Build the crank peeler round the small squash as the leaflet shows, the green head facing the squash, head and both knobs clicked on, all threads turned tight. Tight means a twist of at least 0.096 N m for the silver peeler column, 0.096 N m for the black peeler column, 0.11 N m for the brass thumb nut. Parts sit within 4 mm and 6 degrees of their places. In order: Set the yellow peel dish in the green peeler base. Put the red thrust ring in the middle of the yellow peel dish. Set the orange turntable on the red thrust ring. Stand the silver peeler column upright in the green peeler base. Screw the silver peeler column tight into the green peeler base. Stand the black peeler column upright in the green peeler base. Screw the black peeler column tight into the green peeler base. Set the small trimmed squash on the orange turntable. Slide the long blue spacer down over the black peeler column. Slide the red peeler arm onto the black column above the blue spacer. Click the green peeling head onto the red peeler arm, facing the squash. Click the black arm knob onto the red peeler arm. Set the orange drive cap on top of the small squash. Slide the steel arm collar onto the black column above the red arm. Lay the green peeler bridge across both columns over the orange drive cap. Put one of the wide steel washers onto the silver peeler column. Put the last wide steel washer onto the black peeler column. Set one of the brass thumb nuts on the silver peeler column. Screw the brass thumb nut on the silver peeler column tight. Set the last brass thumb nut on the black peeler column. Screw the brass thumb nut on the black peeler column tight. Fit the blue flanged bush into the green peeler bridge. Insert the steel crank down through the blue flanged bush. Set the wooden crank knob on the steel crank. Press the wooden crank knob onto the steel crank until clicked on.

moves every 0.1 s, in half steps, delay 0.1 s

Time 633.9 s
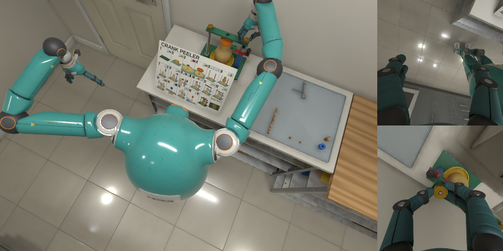C573 R571721434501600500403501476020t500480645i512516646m488518646e574675361 L377716368500600500599500485126t500575645i512426647m488426647e341678307

R498500504500506500500
hold
R498500502502506500500
hold
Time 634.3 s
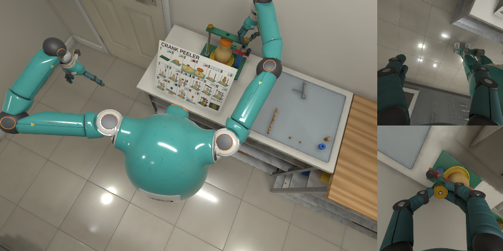C573 R571721434501600500402501479020t500480645i512516646m488518646e574675361 L377716368500600500599500485126t500575645i512426647m488426647e341678307

R498500504500506502500
Ri500489496m500483494
R498500504500506500500
hold
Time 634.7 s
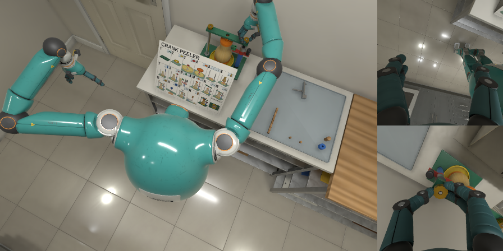C573 R571721434500600500402500482020t500480645i512516646m488518646e574675361 L377716368500600500599500485126t500575645i512426647m488426647e341678307

R498500502502506500500
R498500502502508500500
R498500504500510500500
R498500504500512500500
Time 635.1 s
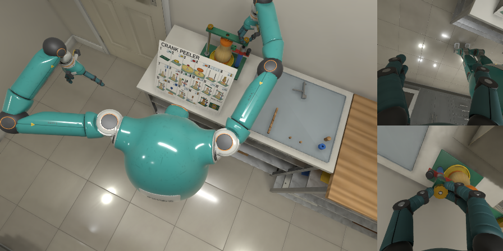C573 R571721434500600501401500485020t500480645i512516646m488518646e574675360 L377716368500600500599500485126t500575645i512426647m488426647e341678307

R498500504500514500500
R498500502500514500500
R498500502500514500500
R498500504500514500500
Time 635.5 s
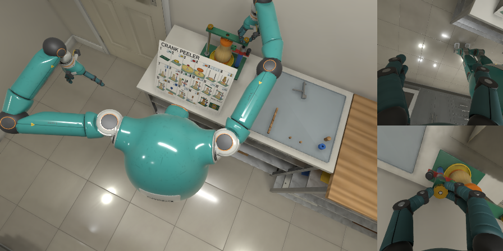C573 R571721434501600500400501493020t500480645i512516646m488518646e574675361 L377716368500600500599500485126t500575645i512426647m488426647e341678307

R498500504500510500500
R498500502502508500500
R500500502502506500500
R500500502500506500500
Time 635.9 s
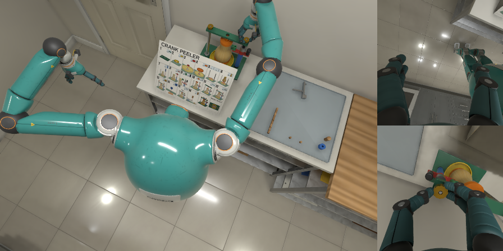C573 R571721434501600500400501500020t500480645i512516646m488518646e574675361 L377716368500600500599500485126t500575645i512426647m488426647e341678307

R498500502500506500500
R498500504500506500500
R500500502500506500500
R500500502500508500500
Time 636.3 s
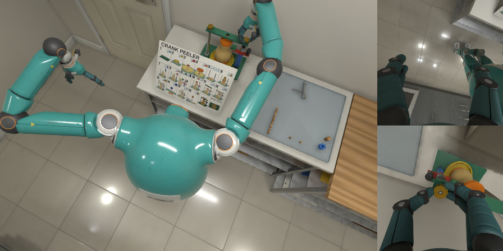C573 R571721434501600500400501502020t500480645i512516646m488518647e574675361 L377716368500600500599500485126t500575645i512426647m488426647e341678307

hold
R498500502500506500500
R498500502502506500500
R500500502502506500500
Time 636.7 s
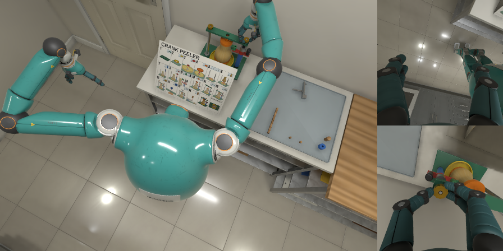C573 R571721434501600500400501506020t500480645i512516646m488518647e573675361 L377716368500600500599500485126t500575645i512426647m488426647e341678307

R500500502500506500500
R498500502500508500500
hold
R500500504500506500500
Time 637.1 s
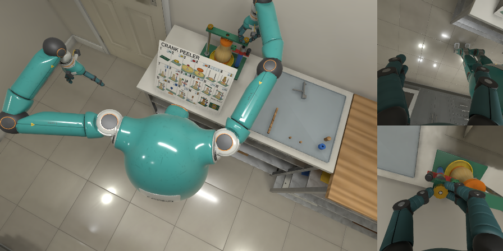C573 R571721434501600500400501509020t500480645i512515646m488518647e574675360 L377716368500600500599500485126t500575645i512426647m488426647e341678307

R500500504500506500500
R498500502500508500500
R500500502500510500500
R500500504500512500500
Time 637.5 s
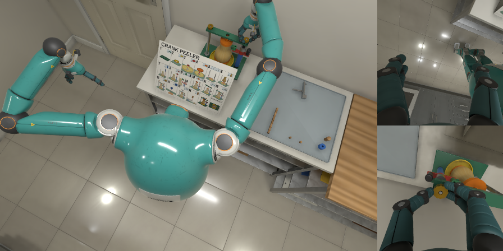C573 R571721434500600500401500512020t500480645i512515646m488518647e574675361 L377716368500600500599500485126t500575645i512426647m488426647e341678307

hold
Ri500491497m500482493
hold
hold
R500500502t500526487i500486494m500476489
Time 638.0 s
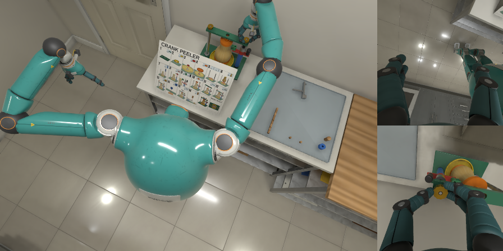C573 R571721434500600500401500517019t500480645i512514646m488519647e573675361 L377716368500600500599500485126t500575645i512426647m488426647e341678307

Rt500527487i500485494m500475489
R500500502502506500500t500527486
R500500502502510500500
R500500502500512500500
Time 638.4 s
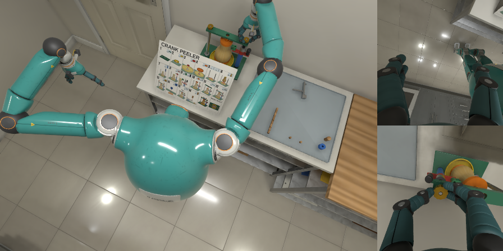C573 R571721434500600500402500518018t500481645i512514646m488519647e574675360 L377716368500600500599500485126t500575645i512426647m488426647e341678307

R500498504500512500500t500527487m500474488
R500498504500512500500
R500500504500512500500
R500500502500498500500
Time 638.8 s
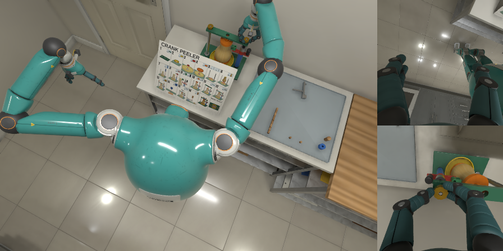C573 R571721434500600500403500526018t500481645i512513645m488519647e575675360 L377716368500600500599500485126t500575645i512426647m488426647e341678307

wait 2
R500500502
hold
R500500502500502500500
R500500502500506500500
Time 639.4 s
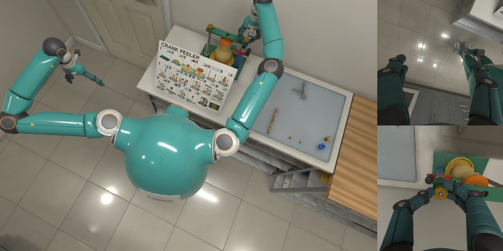C573 R571721434500600500403500524018t500481645i512513645m488519647e575675360 L377716368500600500599500485126t500575645i512426647m488426647e341678307

R500500502500508500500
R500500502500510500500
R500500502500510500500
R500500502500508500500t500526487i500488495m500472487
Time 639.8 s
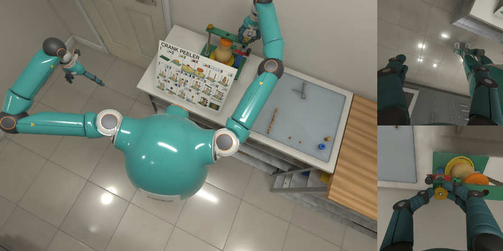C573 R571721434500600500404500529018t500481645i512512645m488519647e575675360 L377716368500600500599500485126t500575645i512426647m488426647e341678307

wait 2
Rt500515494i500494497m500484494
Rt500501500i500499500m500498500
Rt500499500i500501500m500501500
Rt500498500i500502500m500502500
Rt500497500i500504500m500503500
